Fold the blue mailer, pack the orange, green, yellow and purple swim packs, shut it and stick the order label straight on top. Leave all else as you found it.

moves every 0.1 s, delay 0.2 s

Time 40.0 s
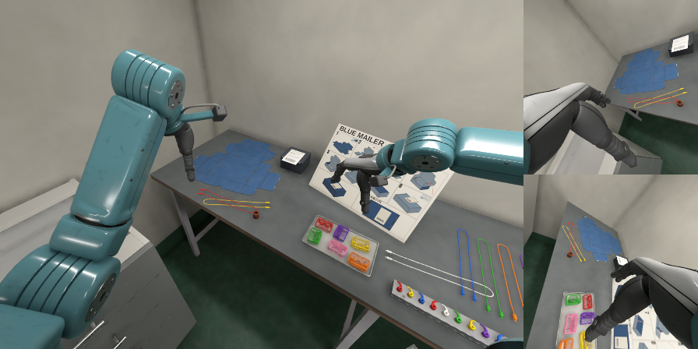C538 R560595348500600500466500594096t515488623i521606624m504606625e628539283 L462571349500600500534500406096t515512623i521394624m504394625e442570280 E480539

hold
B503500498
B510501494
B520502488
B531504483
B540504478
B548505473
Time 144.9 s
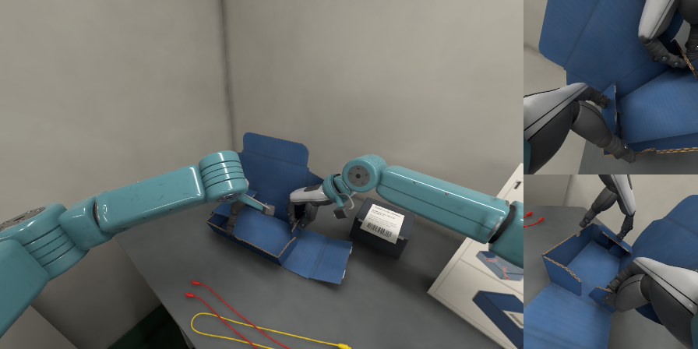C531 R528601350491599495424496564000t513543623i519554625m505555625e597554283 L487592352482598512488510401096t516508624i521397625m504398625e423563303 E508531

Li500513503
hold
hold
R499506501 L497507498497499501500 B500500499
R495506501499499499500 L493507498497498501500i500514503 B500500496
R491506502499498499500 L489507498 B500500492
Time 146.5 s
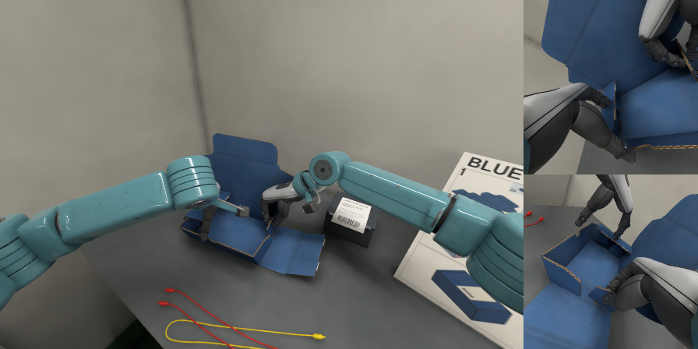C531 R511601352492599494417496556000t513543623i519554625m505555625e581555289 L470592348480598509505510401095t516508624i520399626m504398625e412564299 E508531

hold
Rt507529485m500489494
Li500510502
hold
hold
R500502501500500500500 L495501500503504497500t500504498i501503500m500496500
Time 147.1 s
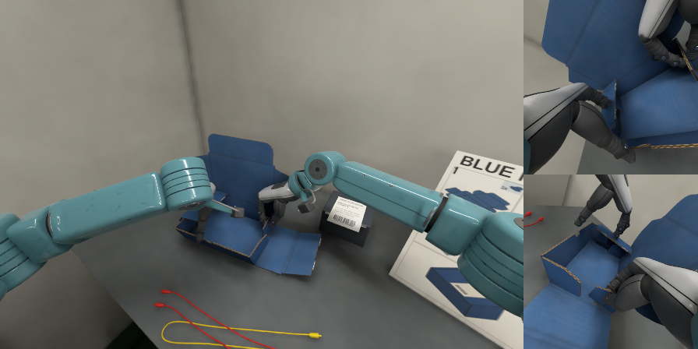C531 R509601353491599494417496555000t514543623i519554625m505555625e579555289 L468592348480598509506510401094t516508624i521400626m504398625e410563298 E508531

R500504501 L491501500507509494500t500504499i501500500
R500506500 L489502500508510492500i501496499
R500508500 L489502500508510492500i500493498
R500509500 L490503501509510492500i500492497
R500511500 L490504503510509493500i500491497
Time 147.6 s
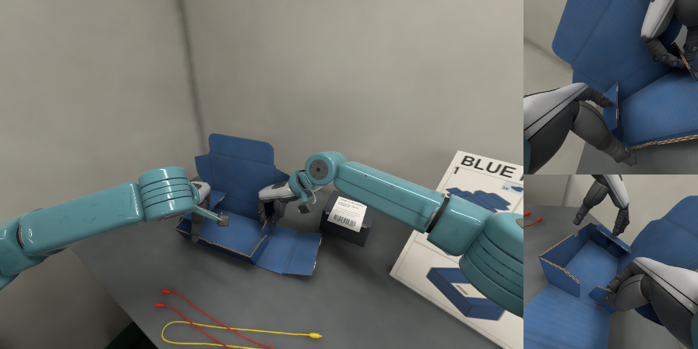C531 R509601353491599495417495555000t514543623i519554625m505555625e580555289 L466591348488597520497519402096t516512623i522405627m504394625e402564293 E508531

L491505504511509493500i500491496
L492506504511508493500i501490496
L495504502507505496500i501491496
Li501491496
Li500492496
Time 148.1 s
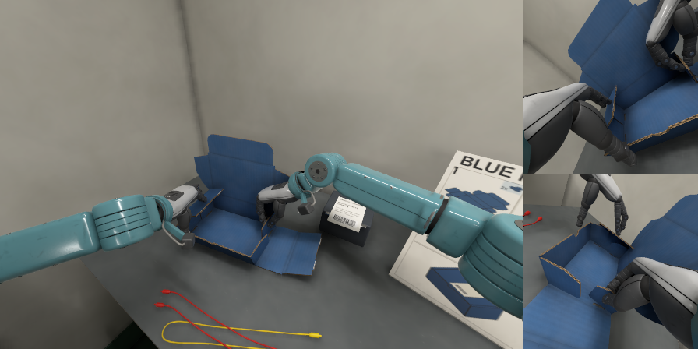C531 R508601353490599496417494555000t514543623i519555625m505554624e580556289 L462593350505592538485539409096t516512623i521397625m504394625e388566280 E508531

hold
Li500494497
hold
hold
Li501496498
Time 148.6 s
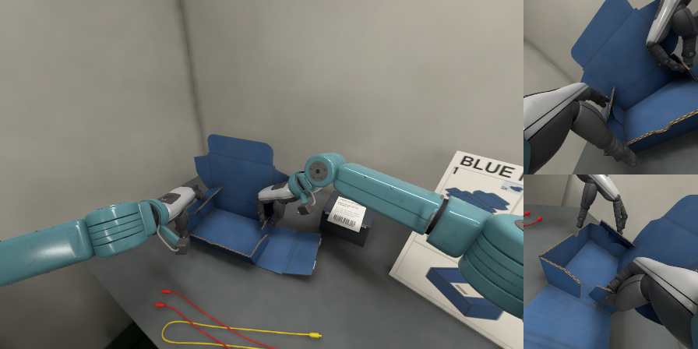C531 R508601353490599496417494555000t514543623i519555625m505554624e580556289 L461593350507591540484541410096t516512623i521392623m504394625e387566279 E508531

R502511500 L500501503t500495501i500506501m500506500
R502512500 L501499505499501499500t500489501i500513502m500512500
R502514500 L501499506t499487501i500513502m500512500
R503515500 L501500506500501499500t499495500i500512500m500511500
R503516500 L501501505t499503500i500505500m500505500
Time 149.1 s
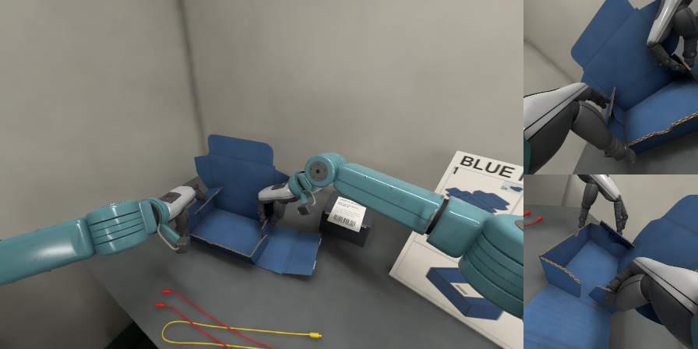C531 R508601353490599496417494555000t514543623i519555625m505554624e580556289 L461593350507591540484541410094t516507624i521397625m504400625e387566279 E508531

L501502505i500506500m500504500
L501502505500501500500t500491501i500505501
L501502505t501475501i500513501m500506500
L500502505t502462498i500520500m500509499
L500502505t502465496i500521499m500509499
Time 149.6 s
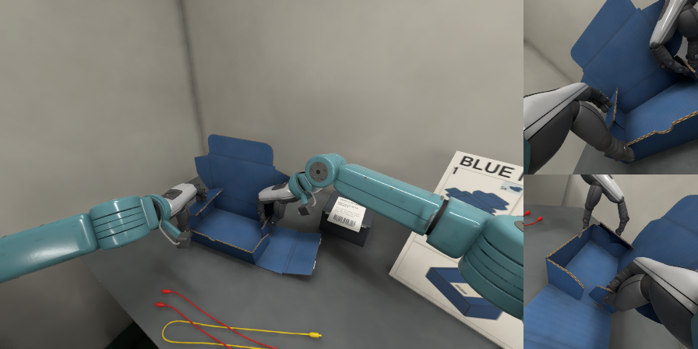C531 R509602353490599496417494555000t514543623i519555625m505554624e580556289 L462592353509591540483541411081t515505624i521408625m505411625e387566280 E508531

L501502504501501500500t502477496i500517498m500511499
Lt502485496i500513497m500514499
R502516499 Lt501507501i500494501m500500501
L501503502t501502500i500501500m500505500
Lt501504501i500499501m500502501
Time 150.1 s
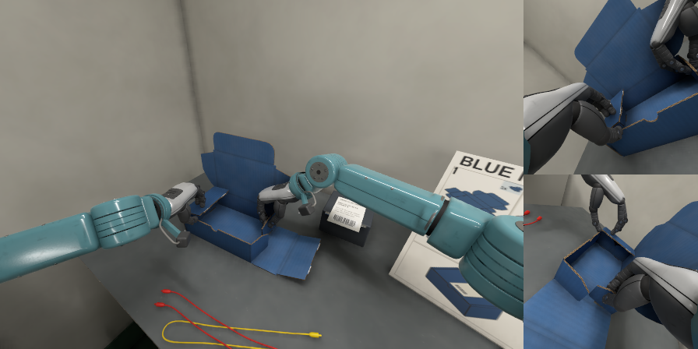C531 R509602353490599496417494555000t514543623i519555625m505554624e580556289 L462592354509591541482542411027t515470623i521431624m505426624e387566280 E508531

Lt501517502i500488501m500487501
Lt501519502i501486501
Lt501517501m500486500
Lt500492499i500512499m500514499
hold
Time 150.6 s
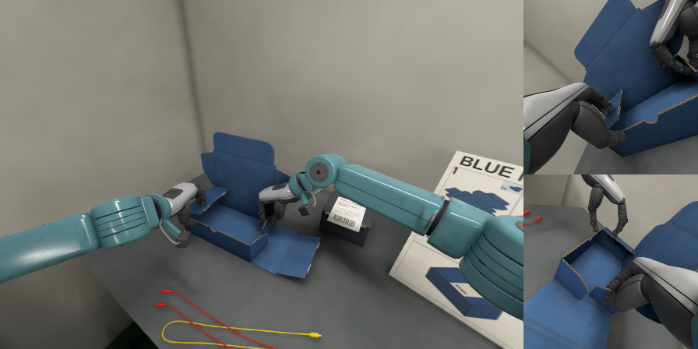C531 R509602353490599496417494555000t514543623i519555625m505554624e580556289 L462592354509591541482542411043t515480624i521422626m505421626e387566280 E508531

Lt500488500i500513499
Lt500494500
Lt500497500
Li500501500
L499503501
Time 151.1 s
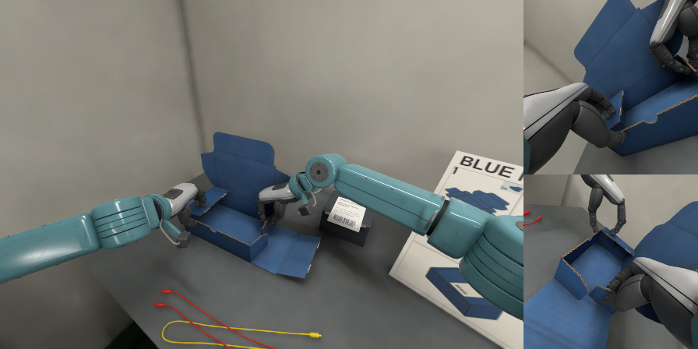C531 R509602353490599496417494555000t514543623i519555625m505554624e580556289 L462593354509591541482542411036t515480624i521428626m504429625e387567279 E508531

L498504500501501501500
L498507499500501502500t500499500
L498509499499502503500
L500511500496502505500
L503513500493502506500
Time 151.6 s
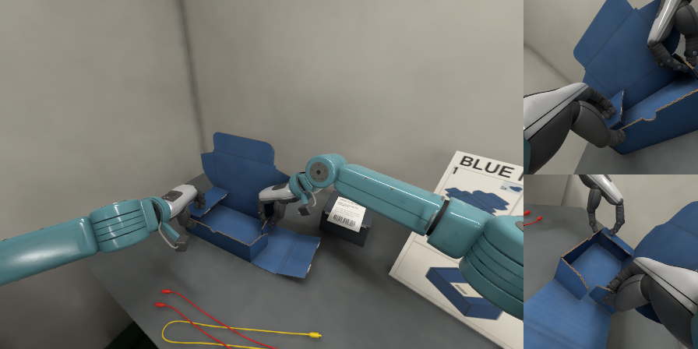C531 R509602353490599496417494555000t514543623i519555625m505554624e580556289 L461594353508590542480543412034t515479624i521429626m504429625e387567279 E508531

L504512500492502505500
hold
hold
hold
hold
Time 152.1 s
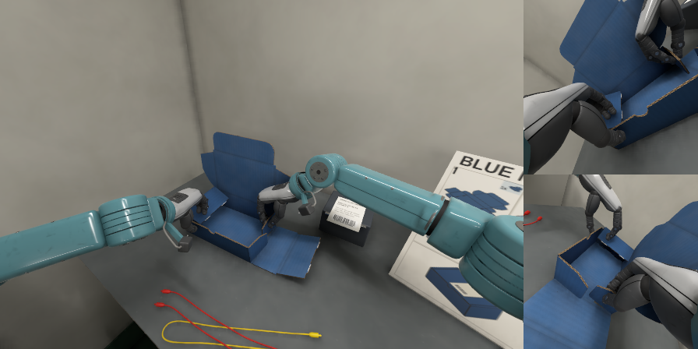C531 R509602353490599496417494555000t514543623i519555625m505554624e580556289 L462597352503594535474535410035t515479625i521429626m504429625e389566281 E508531

L501508505493501504500e506495509
L501511508487501509500
L501512510484502511500
L500512510484502511500
L498512509484502511500
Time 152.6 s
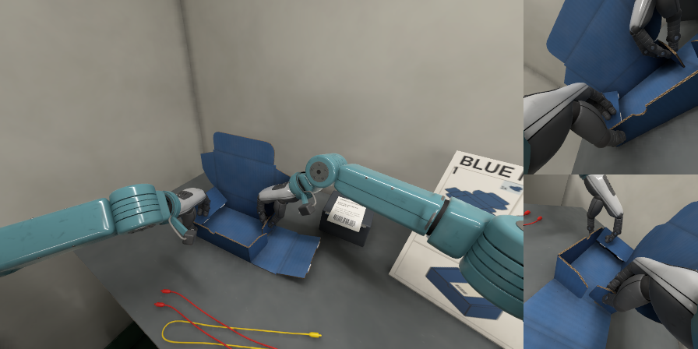C531 R509601353490599496417494555000t514543623i519555625m505554624e580556289 L462599353496597525471523407034t515480625i521429626m505432624e391565284 E508531

L497513509485501511500
L496513509486500511500
L494513508487500510500
L492513508488500509500
L490513508490500508500
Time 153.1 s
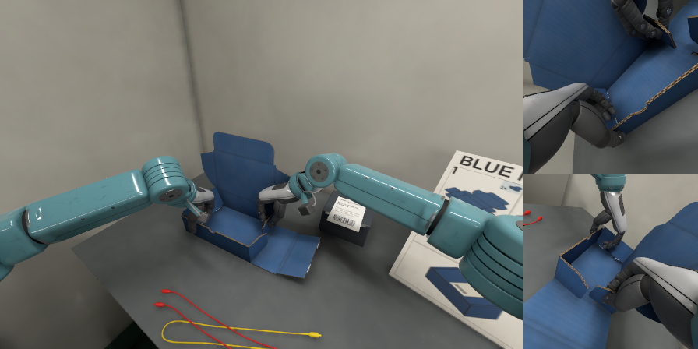C531 R509601353490599496417494555000t514543623i519555625m505555624e580556289 L462603356478597500467492406034t515482625i521429626m505435623e401562294 E508531

L492509506494500505500t500503500i500495500m499493502
Li500492500m499490502
L495505503t500497500i500501500m499497502
Lt500499500i500501500m499491502
Lt500505500i500496500m499486502
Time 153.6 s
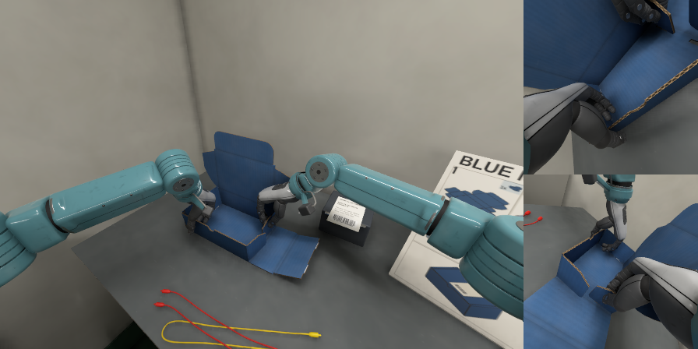C531 R509601353490599496417494555000t514543623i519554625m505555624e580556289 L460606357470595490467480408038t515482625i521425626m505433623e407561298 E508531

Lt500512500i500488500m498482501
L497504503499499501500t500514500i500486500m498475500
Li500489500m498478499
Li501492499m498482498
hold
